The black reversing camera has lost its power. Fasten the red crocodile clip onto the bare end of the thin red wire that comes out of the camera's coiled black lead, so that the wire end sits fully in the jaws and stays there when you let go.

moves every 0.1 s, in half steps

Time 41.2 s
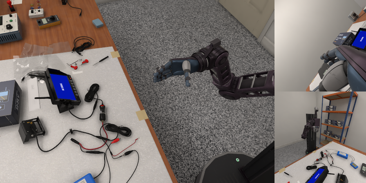C552 R530626359459495409409509540080t513490603i518589604m503590605r489590602l476588586e605684397

R501500498
Rm500499500
Ri498500500m500484499r500491501l500498501
Ri496500500m500463488r500464495l502480506
Ri496500500m501452468r502446473l505455497
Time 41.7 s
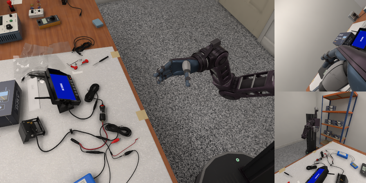C552 R530626359459495409409509540074t513490603i515589604m503563600r489567602l477577590e605684397

Ri497500500m502463463r502455456l506448474
Rm502483472l504466460
Rr501496480l502488467
Rm500499494l500499487
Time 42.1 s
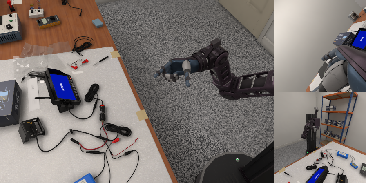C552 R530626359459495409409509540061t513489603i513589604m505537566r492533559l482532553e605684397

Rm500500496r500501496l500500496
R501494498r500501496l500501498
R501482498l500501498e500482500
R501464498r500500499e500464500
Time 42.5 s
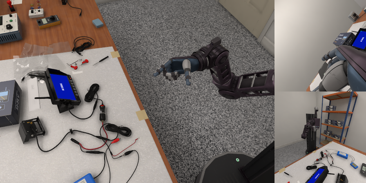C552 R530624359459495409409509540061t513489603i513589604m505537563r492534556l482533550e605683397

R501448496e499450502
R501438496e492444505
R501444498e494448504
R501452498e499452502
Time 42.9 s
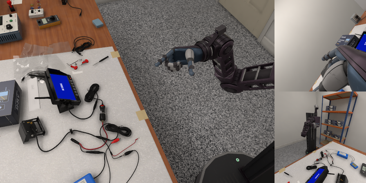C552 R530613359459495409409509540061t513489603i513589604m505537563r492534556l482533550e604673398

R501456498e503456499
R501454496e503454499
R501458498e507456498
R501472498e512466496
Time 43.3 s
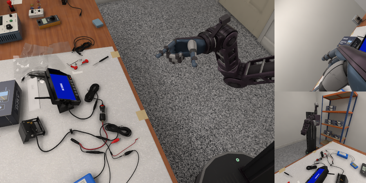C552 R530605359459495409409509540061t513489603i513589604m505537563r492534556l482533550e604664398

hold
hold
hold
hold
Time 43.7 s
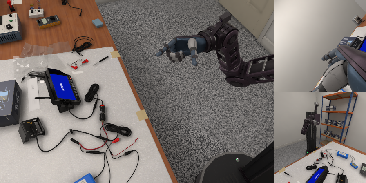C552 R530605359459495409409509540061t513489603i513589604m505537563r492534556l482533550e606662397

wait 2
R498504499502502501500
R486518503508508501500e500508489
R469542508518516498500e500516477
R454568511529522496500e500522460
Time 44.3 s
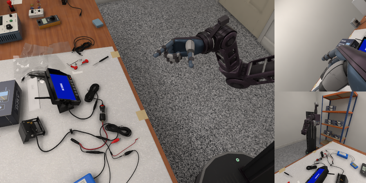C552 R527608360455499411411507545061t513489603i513589604m505537563r492534556l482533550e605663395

R442596513539528491500e503528446
R437622509552532487500e504532431
R439642503563532480500e503534420
R450656492571526475500e505532410
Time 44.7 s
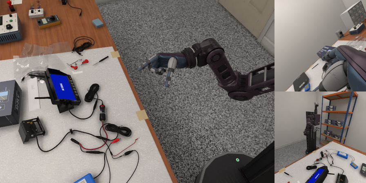C552 R515630363440529425421496561061t513489603i513589604m505537563r492534556l482533550e606669383

R464662481578520467500e505528404
R482656468581512463500e506522402
R496642458582504462500e506514402
R508622454578498462500e508508407
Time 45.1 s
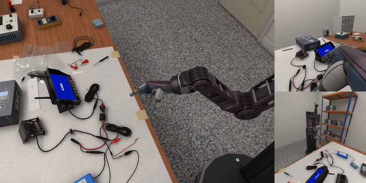C552 R510662359447573457424481562061t513489603i513589604m505537563r492534556l482533550e608674365

R515596452571494464500e507502417
R518572456558492468500e504500431
R518548462546492474500e503498446
R514528473531494484500e503498463
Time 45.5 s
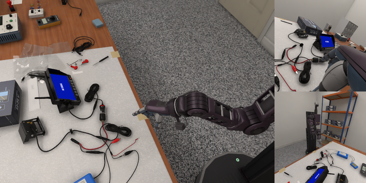C552 R514678352466593490417475549061t513489603i513589604m505537563r492534556l482533550e609674351

R507512486516496491500e502498482
R504504495
hold
hold
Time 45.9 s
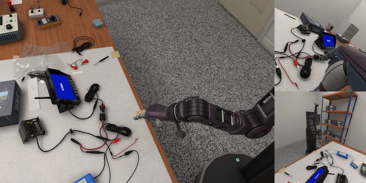C552 R515680350470595496415475546061t513489603i513589604m505537563r492534556l482533550e609674349

hold
hold
hold
R503498497
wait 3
R491516495499508496500t500505501i500495501e487496500
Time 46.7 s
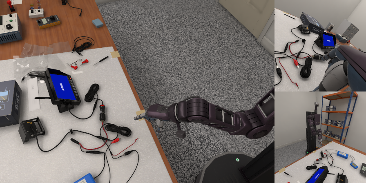C552 R515679350470595496415475546061t513489603i513589604m505537563r492534556l482533550e609674349

R481532489500516489500t500510499i499489497e474492501
R474546484499524485500t500511496i500487494e460486498
R474546484498528482500t500513490i500486487e455482494
R477548487498530482500t500512487i501489489e455480484
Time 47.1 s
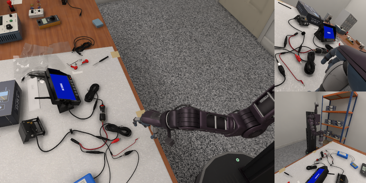C552 R511687348478597498420483557040t513502600i513573598m505537563r492534556l482533550e603671348

R478546490498530482500t500512490i500490493e454476475
R480544491498528482500t501511495i501491498e454476479
R483540494498526482500t501510498i501488500e457474478
R486536497499524485500t501511500i501490500e461474477
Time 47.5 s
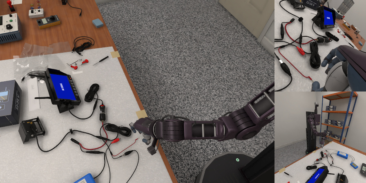C552 R507696347490599500431493572020t514516591i514560592m505537563r492534556l482533550e594667344

R490534498498522487500i501495500e466474475
R492530497500520489500i500497500
R494528500499516491500t500499500
R496522501498512493500t500496499i501495499m500500498r500500498l501500499
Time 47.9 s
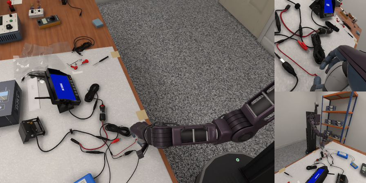C552 R506702347498600500441498581009t514524591i515554592m505537563r492534556l482533550e588662340

R499520504499508496500t500501500i500499500m500500499r500500499l501500500
R499516502t500501499i500498499l500500499
R501516503t501504500i500502500m500500501r500500501l500500501
R501512503500500500500t500501499i500499499l500500499
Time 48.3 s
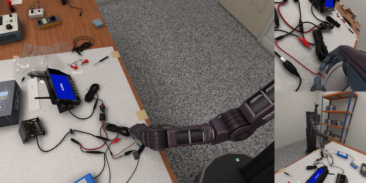C552 R505706347500600500444500583008t514523590i515552591m505537561r492534555l482533550e586661341

R501508503t500501500i500501500l500500501
hold
hold
hold
R504498501
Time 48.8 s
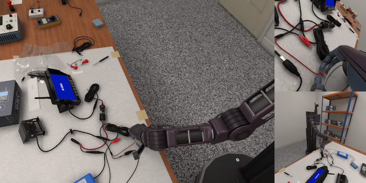C552 R505707348500600500444500583007t514525590i515553591m505537562r492534556l482533551e586661341

R507498505
R508500507
R506504506
R504508508
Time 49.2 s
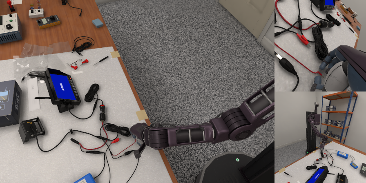C552 R506708349500600500444500583007t514525590i515553591m505537562r492534556l482533551e587662342

R504508508
R502508507
R502508507
R503498499
